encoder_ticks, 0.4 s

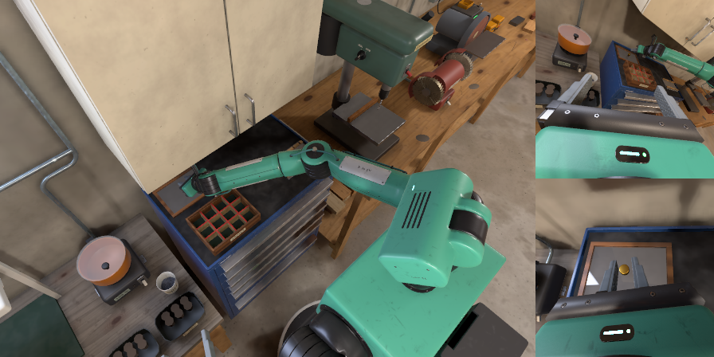R joints 78 -8 -104 45 -141 41 71, 839 136 70, 76 18 -62, 23 -97 0, 24. L joints -27 11 71 144 -82 79 -14, 302 439 247, 90 -35 -27, -24 -90 37, 110. Torso joints 803. Base. Camera 86 355 1134, 43 -37 -83, -66 -75 -1
2930,1960,863,2555,447,2513,2854,24,1736,2170,2859,3681,1116,2948,1887,110,803,0,0,2048

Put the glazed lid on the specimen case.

2901,1924,860,2475,450,2476,2831,46,1736,2170,2859,3681,1117,2949,1886,110,803,0,0,2048
